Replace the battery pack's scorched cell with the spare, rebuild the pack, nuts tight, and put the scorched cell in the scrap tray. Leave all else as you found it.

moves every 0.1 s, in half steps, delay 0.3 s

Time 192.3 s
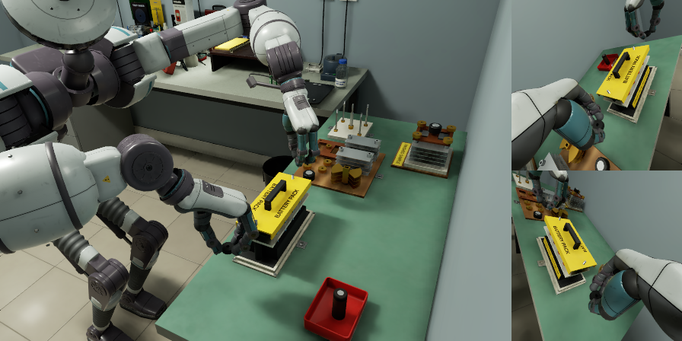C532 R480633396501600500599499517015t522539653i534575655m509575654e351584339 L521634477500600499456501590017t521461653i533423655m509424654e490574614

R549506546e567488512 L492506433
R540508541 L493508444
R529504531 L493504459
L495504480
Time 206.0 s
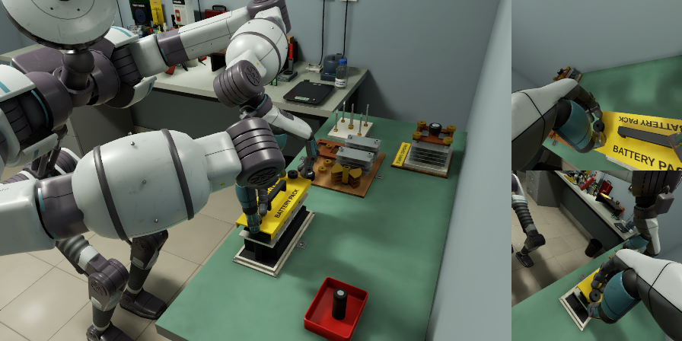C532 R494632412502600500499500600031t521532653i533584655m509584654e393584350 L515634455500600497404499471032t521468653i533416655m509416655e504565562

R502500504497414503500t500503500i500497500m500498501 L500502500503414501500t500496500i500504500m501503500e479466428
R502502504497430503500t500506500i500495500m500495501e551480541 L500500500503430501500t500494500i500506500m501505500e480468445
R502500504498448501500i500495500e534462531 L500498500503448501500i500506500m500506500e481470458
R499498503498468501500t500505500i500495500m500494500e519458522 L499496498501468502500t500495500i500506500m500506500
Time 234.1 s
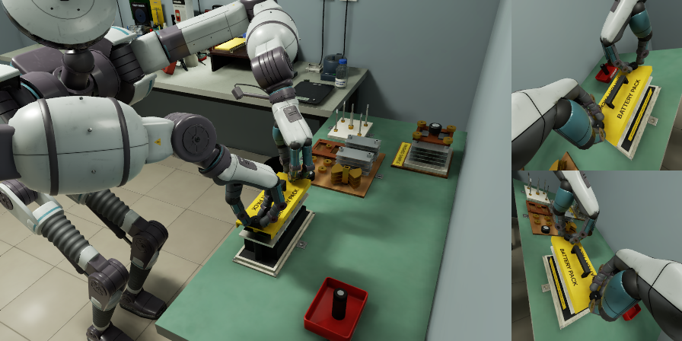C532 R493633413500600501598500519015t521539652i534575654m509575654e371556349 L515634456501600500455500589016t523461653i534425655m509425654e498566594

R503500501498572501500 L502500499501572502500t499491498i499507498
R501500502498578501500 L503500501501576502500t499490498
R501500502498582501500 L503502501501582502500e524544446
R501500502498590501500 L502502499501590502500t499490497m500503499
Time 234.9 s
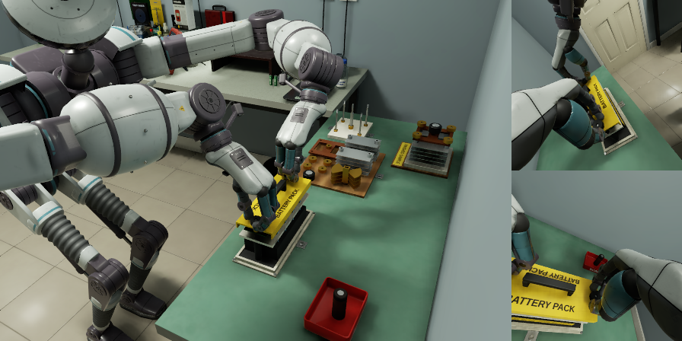C532 R493633414502600502566500425015t521539652i534575654m509575654e391563353 L516634456501600499553500585015t522460653i534424655m509424655e503582584

R501500502497602503500e574442581 L498500496504604500500e507488389
R501498502497598503500e562440580 L499500498504598498500
R503500501499590503500t501505499i499497499m500497499e548456564 L499500498504590498500t499494498i499505498m500502499e500486412
R503500501499574503500t500501500i500499500m500499500e535472548 L499500498504574498500t500498500i500501500m500501500e496478432
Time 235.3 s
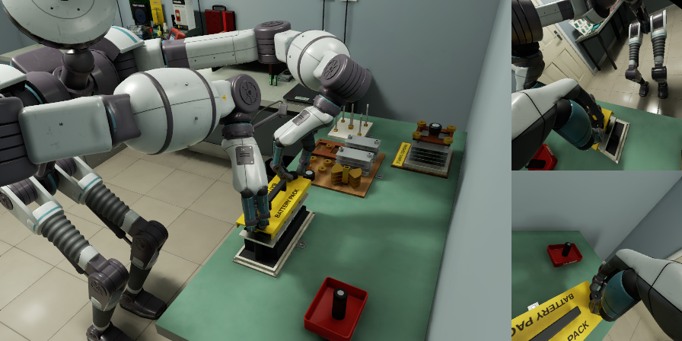C532 R494633414502600501500501400015t521539652i534575654m509575654e409557366 L516635456500600499596500529015t522460653i534424655m509424654e507585564

R500500500499556503500t500499500i500501500m500501500e524482533 L499500498505556498500t501500500i500499500m500499500
R500500500499536503500e515486524 L499500498504536498500i500499500
R501500502501520502500t501499500i500501500m500501500e507486516 L500500500504520498500t500501500i500499500m500498500
R501498502501502502500t501499500i500501500m500501500 L500498500502502499500i500499500
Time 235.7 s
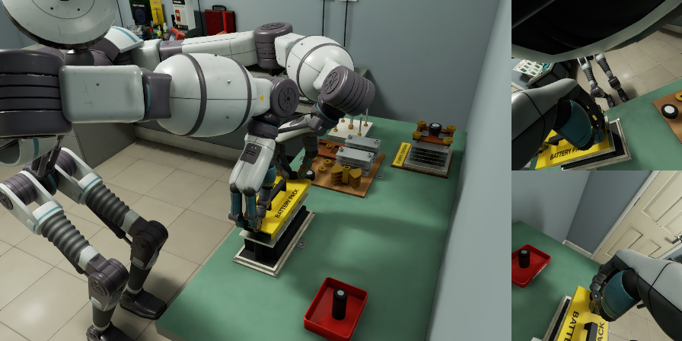C532 R494633414502600500442501419016t520539653i534575654m509575654e419548378 L516635456500600498594499467016t522461653i535424655m509424654e507582547

R500496500500488500500t500497500i500504500m500504500 L500496500502488499500t499504500i500496500m500496500
R500496500500470500500t500495500i500508500m500508500 L501496502500470500500t499507500i499491500m500493500
R498496501500454500500m500507500e481484493 L501496502500454500500t499506500i499493499m500494500e499498533
R498496501500434500500i500504500m500504500 L499496503500434500500t499503500i499497499
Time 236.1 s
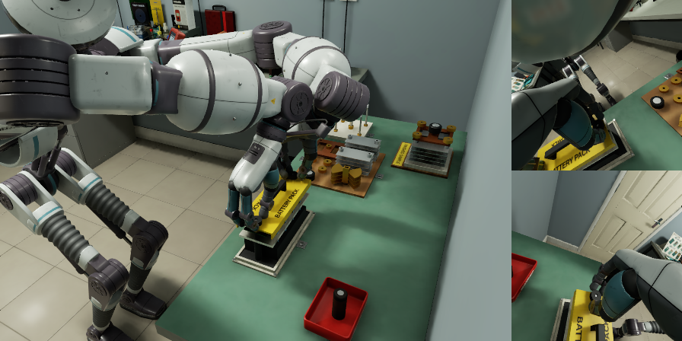C532 R494633414501600500429500430019t521537653i534577655m509577655e421545382 L516635455501600500588499452019t523462653i535422655m509422655e507580543

R499496503500418500500 L499496503500418500500e501500572
R498494501500406500500 L499498503498406501500e499500590
R498496501500400500500t501499501e435512437 L501496502498400501500
R497496499501398497500e425546415 L499494503498396501500
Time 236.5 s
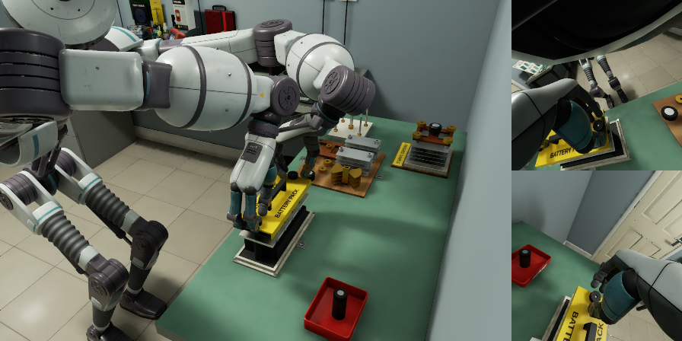C532 R494632413501600500454500411031t521533653i534584655m509584654e417543380 L516634455501600501598499480032t522468653i534415655m509416655e507580549

R497500497501398497500e416578402 L499496503496394502500
R498498495501396497500 L498498501496394500500
R498500496502398499500 L498498501496398500500e473472602
R497498499502406499500 L498498501496406500500
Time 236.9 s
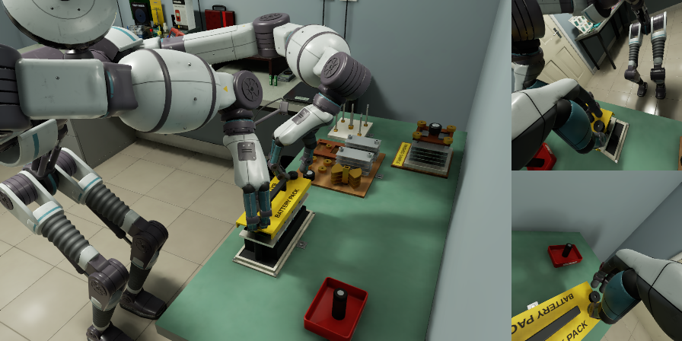C532 R494631414500600500520500402032t521532653i534584654m509585654e405545369 L516633456501600502589498546032t521468653i534415654m509416655e506579568

R497498499502416499500 L498496501496414500500e471452563
R498500496504422498500 L498500501497422499500
R500502496504428498500e435532468 L498500501497428499500e475440531
R500500496504432498500 L497498499497432499500
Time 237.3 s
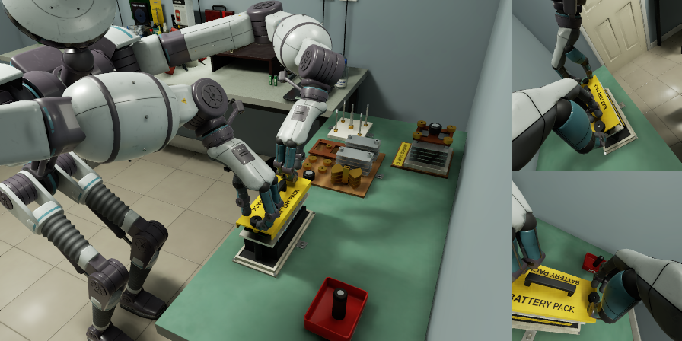C532 R493631414500600499579500438032t521532654i534584654m509585654e388555354 L516633456500600501537499593032t521468653i534416654m509416654e502573587

R499500498502434499500 L497498499497434499500e484454507
R501500497502434499500 L498500501499434498500e496488500
R501502497502436499500 L500502500499434498500e508526499
R503504497504436500500 L502502499499434498500e517550494
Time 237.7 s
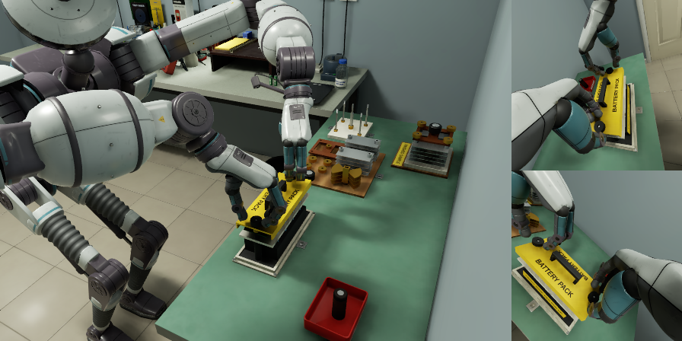C532 R493631413500600499599500486032t521532654i534584654m509585654e375562348 L515633456500600500486500599032t521468653i534416654m509416654e497562593

R504502498503434501500e501550488 L502500499499434498500e521554479
R502502499503432501500 L500500500502432499500e527562466
R501502497503430501500 L499502498502428499500
R501502497503426501500 L499504498502424499500
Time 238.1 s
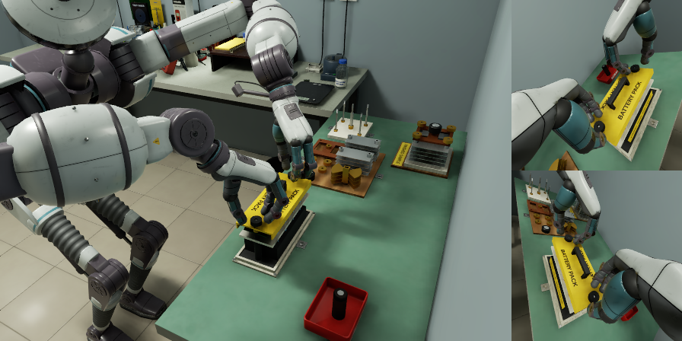C532 R493631413501600499595499531032t521532654i534584654m509585654e371567345 L515633456499600499444500583032t521468653i534416654m509416654e497565593

R502502499503422501500 L498500496501422497500
R500504500502414504500e566538516 L498502496502416499500e516474409
R502504499502404504500 L499504498502406499500e512464394
R504504500501398502500 L501502497504398498500
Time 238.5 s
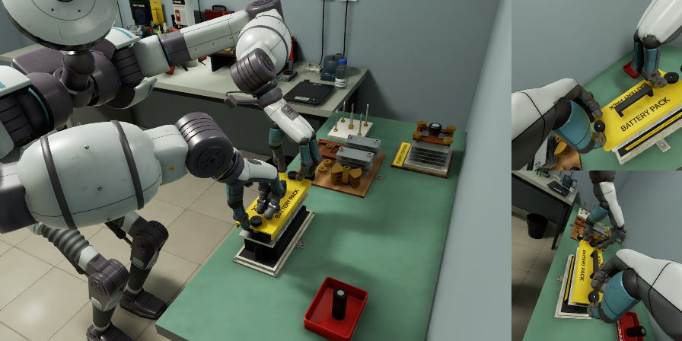C532 R493631413502600499569500572032t521532654i534584654m509585654e375577344 L515633456499600499411500546032t521468653i534416654m509416654e502572585

R503506501501396502500e601520545 L499506498504396498500e499452380
R503504503499396503500 L500504496504396498500e484420380
R502502504497396503500e600488558 L499500498504396498500e470404384
R500504504497400503500e592486559 L498500501504398500500e469424396
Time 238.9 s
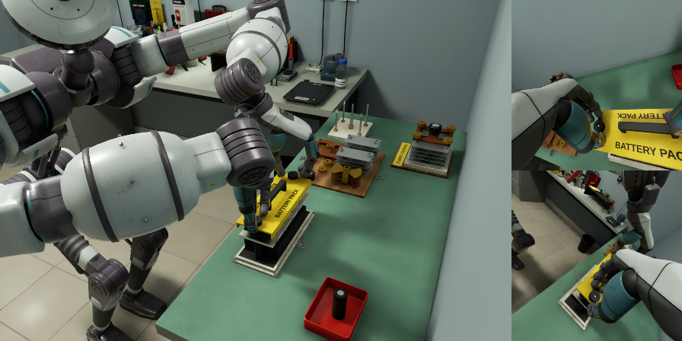C532 R493632412502600500512500599032t521532654i534584654m509584654e389584348 L515634456499600498401499484032t521468653i534416654m509416654e504567566

R501502502497406503500t500501500 L500500500503404501500t500499500e472446414
R503502503497418503500t500505500i500497500m500496500e563478548 L502500499503418501500t500495500i500503500m500504500e476460432
R503502503497434503500t500506500i500493500m500493500e545456541 L502500499503436501500t500494500i500507500m500505500e479468448
R501498502498454501500t500506500i500495500m500495500e529448531 L500498500503456501500i500509500m500505500
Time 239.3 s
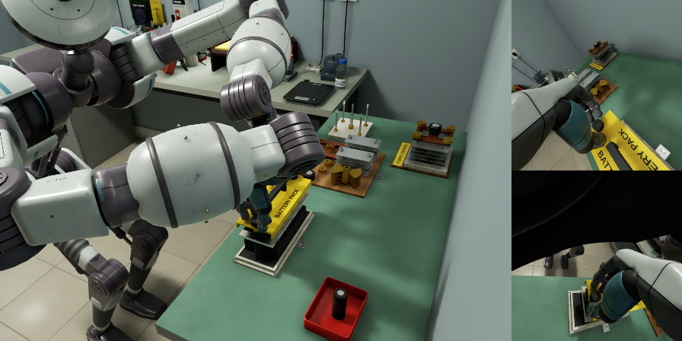C532 R494633413502600500443501582032t521532654i534584654m509584654e408584358 L515635455501600498437499423032t521468653i534416654m509416654e500552544

R498498501498472501500t500505500i499495500m500495500e515462519 L500498500500472500500t500496500i500505500m500505500
R500500500498486501500t500501500i499500500m501500500 L500500500500486500500t500496500i500504500m500505500
Rt500504498i499498499m500498499 Lt500499499i500501499m500500499
Rt500508497i500497499m500497498 Lt501495499i499503499m500501499
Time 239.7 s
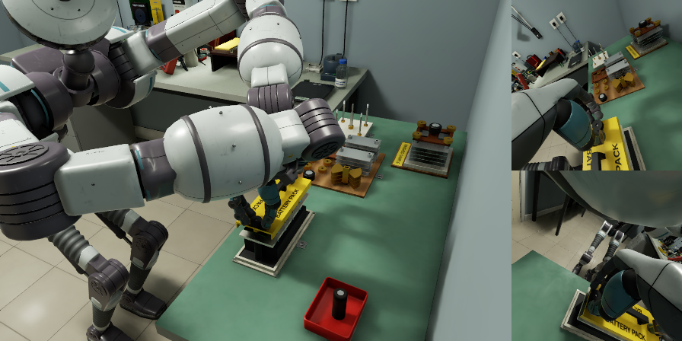C532 R494633413501600500412501547021t522537654i534579655m509579654e417577366 L516635455501600499479500402022t521463653i534422655m509420655e496546534

Rt500510497i500496499m500495498 Lt501493498i499503499
Lm500502499
R498498501500504500500t501515495i499493498m500493497 L500500500500502500500t502489497i499506498m500505498
R498500501500508500500t501521493i499491497m499490496 L500500500500508500500t502485495i499508497m500507497
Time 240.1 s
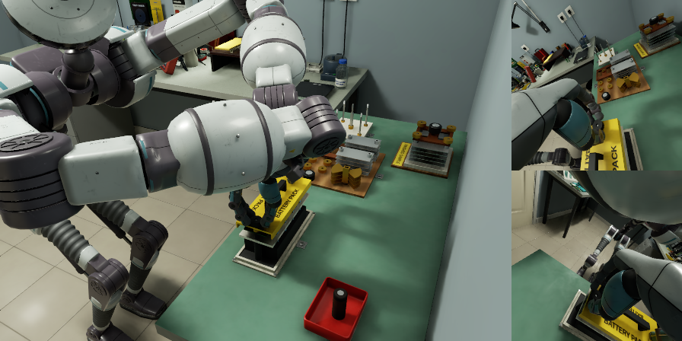C532 R494633413501600500409501541018t522539653i533577654m509578654e418575367 L516635455501600499486500401019t521462653i534423654m509422654e496546533

R500500500500518500500e493496494 L498500501500520500500t502485495i499509497
R500498500500530500500i498491497 L498498501500530500500t502484495i499510497m500507497
R498498501500546500500 L498498501500544500500t502483495e496486515
R497498499500558500500t503520493e460500470 L500500500500558500500
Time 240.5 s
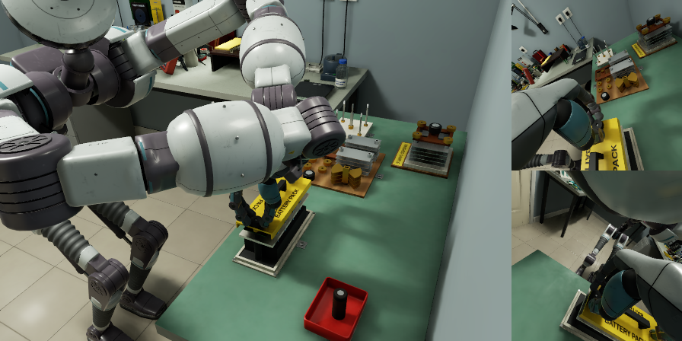C532 R494633413501600500411501545015t522541652i534576654m509577653e418576367 L516635455501600499482500402016t521460653i534423654m509423654e496546533

R497498499502570499500 L498498501500570500500m499507498
R498498501502578499500e439498457 L500498500500578500500t502481494i498512497m499508497e500486553
R498498501502582499500 L500500500500582500500t502479493
R498498501501584497500e423492456 L499500503499584498500m500508496e513518582
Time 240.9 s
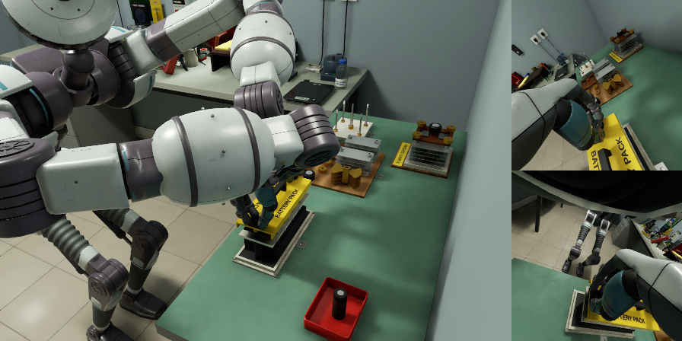C532 R494633413500600499431501572014t520541652i533575654m508576653e413575363 L516635455500600500450500414016t522460652i534423654m509424653e496543537

R498498501501584497500 L499500503497582499500e521542596
R498498501501584497500 L501500502498582501500i497512496m500508497e523560601
R500498500502584499500 L503498501498582501500
R500498500502584499500e422478472 L501498502498584501500
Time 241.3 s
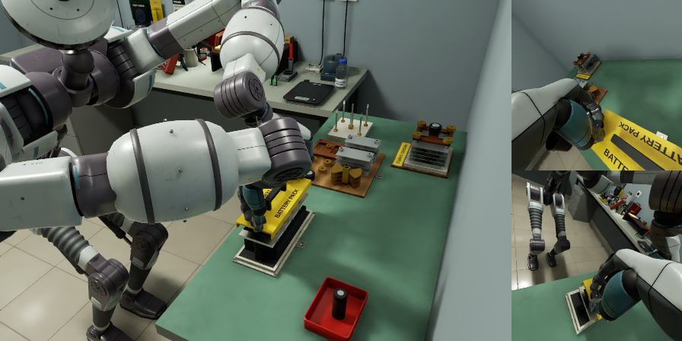C532 R494633413500600499482501598014t520541652i533575654m508576653e400575355 L515635455501600500410501456014t523459652i535424655m508425653e497543549

R500498500501584497500e427464480 L501500502498584501500
R499498503501584497500 L501500502498582501500
R499498503501578497500e444444497 L503500501498578501500e491528583
R501500502501572497500t504520494 L503500501498572501500t500480493
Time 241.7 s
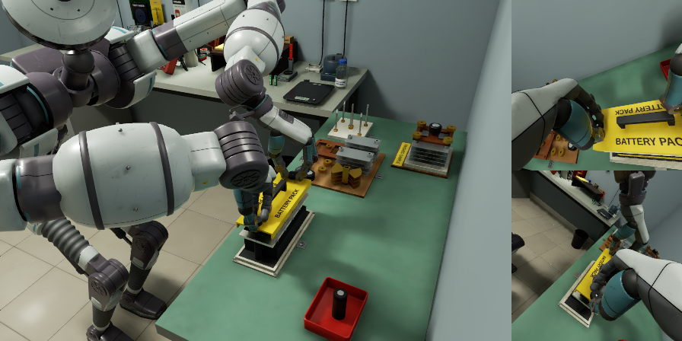C532 R493633413499600499540501592014t521541652i533576654m508576653e385571349 L515635456500600500401500513014t523459652i534424655m508425654e500552569

R501498502499568498500e472428515 L503500501499568503500e491522559
R500498500499564498500e482444514 L503500501499564503500
R500498500499560498500e490474507 L502500499499560503500
R500500500499558498500e498512496 L502500499499558503500
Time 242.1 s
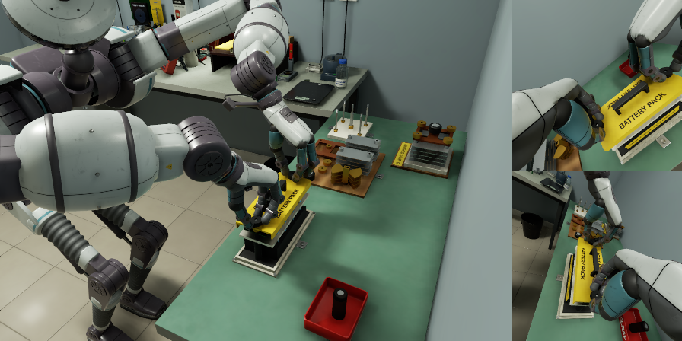C532 R493633413500600500581500558014t521541652i533575654m508576653e374560348 L515635456501600500421500562014t523459652i534424655m508425654e498558585

R502500499500562500500e509534491 L502500499499560503500t498480493
R502500499498566501500e519548489 L502500499499564503500
R502500499498568501500t506520493m500491496e531546495 L502500499499568503500e516564506
R502498499497570499500 L502500499499568503500
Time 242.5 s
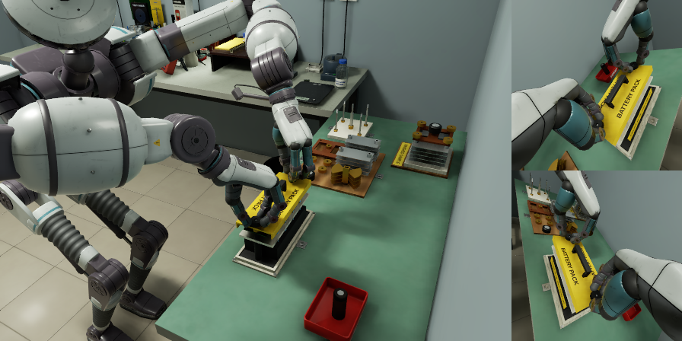C532 R493633413501600500598499520014t520541652i533575654m508576653e371555349 L515635456501600500454500589014t523459652i534424655m508426653e497562593

R502498499497562499500 L502500499499562503500
R502498499497550499500 L499500498501550502500
R502498499498536501500 L499500498501536502500
R502498499498526501500 L499500498501524502500
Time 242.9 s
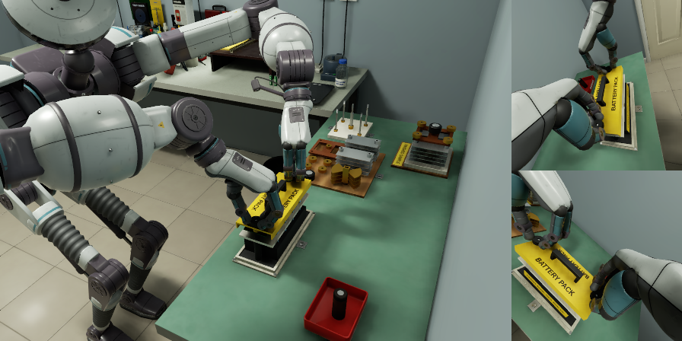C532 R493633414501600501596499473014t520541652i533575654m509576653e376562348 L516635456501600499499501600013t523459652i534424655m508426653e499572594

R501498497498514501500 L497500499501514502500t496481494m500505498
R501498497
hold
Rt508520493m499490496
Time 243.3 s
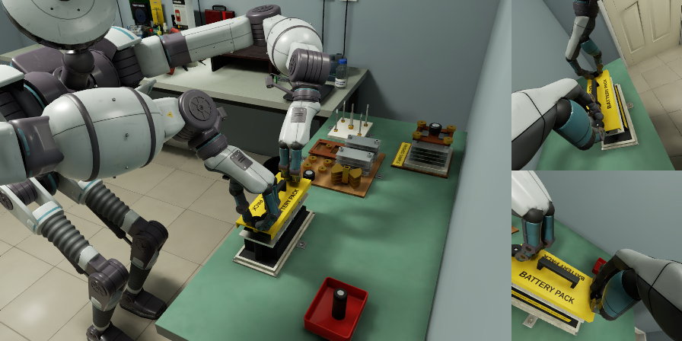C532 R493633414502600500588499452014t520541652i533575653m509577653e382560350 L516635456500600499522501598013t524459652i534424655m508427653e501578591

hold
hold
R501498497498510501500 L499500498500508500500
R503498497498518501500e518488512 L499500498500518500500t495481493m501505498e502502486
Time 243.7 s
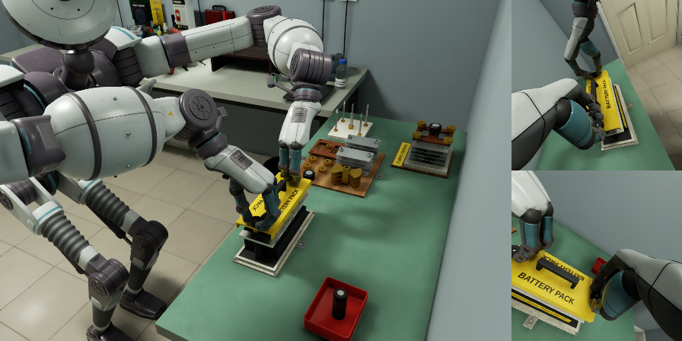C532 R493633414502600500588499452014t520541652i533575653m508577653e383560351 L516635456500600500522500597013t524459653i534424655m508426653e501579591

R503498497501530502500 L499500498501530502500
R502498499501540502500 L499500498503540501500
R502500499500546500500e545482526 L499500498500544500500
R502498499498546501500 L500500500500546500500
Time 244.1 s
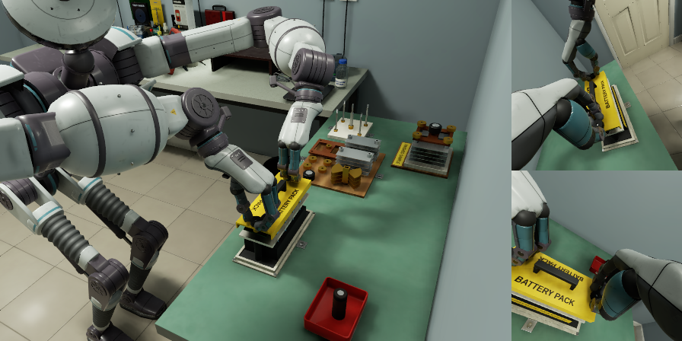C532 R493633414501600500584499445014t520541652i533575653m508576653e384559351 L516635456500600499530500595013t523459653i534424655m508426654e501579590

R502498499498546501500 L498500501500546500500
R502500499499546503500 L497500499503544501500t495482494i498514495m500504498e512510458
R501498497499546503500e547488532 L497500499503536501500
R499498498499546503500 L498500501502526499500
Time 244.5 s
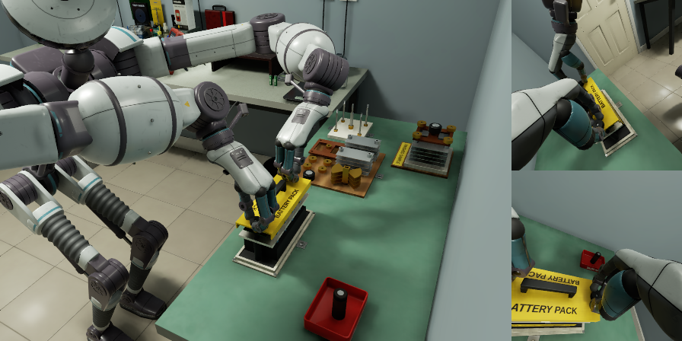C532 R493633414502600501563499423014t520541652i533575653m508576653e392556356 L516635456500600499557500582013t523459652i534423655m509426654e504583584

R499498498498548501500t509520493 L498500501500514500500
R499500498498546501500
R500498500498536501500e533494525
R499498498499526503500 L498500501502502499500
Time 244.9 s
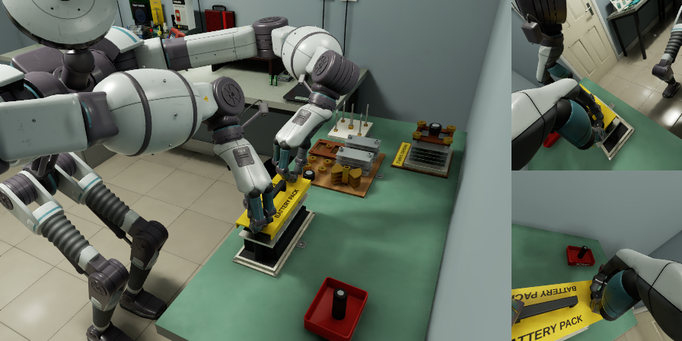C532 R494633414501600501536500407014t520541652i533574653m508576653e400555361 L516635456500600500573500568013t523459652i534424655m508427653e505584577

Rt511520494 Lt494481493
hold
R497498499500504500500
hold
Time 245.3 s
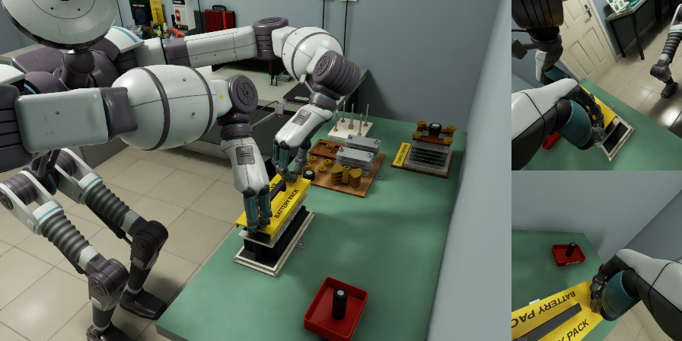C532 R494633414501600500515500401014t519541652i533574653m508577654e406554365 L516635456500600500574500567013t523459652i534424655m508427653e506584576

hold
Rt509515495i499494498m500492497 Lt495486495i498511496m501503499
Rt503505499i499498499m500497499 Lt498495499i499504499m500501500
Rt500499500i500501500m500501500 Lt500501500i500499500m500499500
hold
Rt501500500i500501500m500501500 Lt499500500i500499500m500498500
Rt501500500i500501500m500501500 Lt499500500
